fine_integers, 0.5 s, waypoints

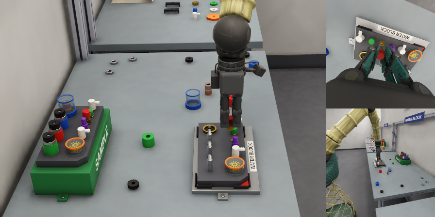R 716 -64 962, 0 0 -100, 45 89 0, 16. Camera 1275 919 1684, -31 -80 -52, -92 39 -5
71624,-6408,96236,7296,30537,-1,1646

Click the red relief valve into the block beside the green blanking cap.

70827,-5847,94953,7318,30596,54,939
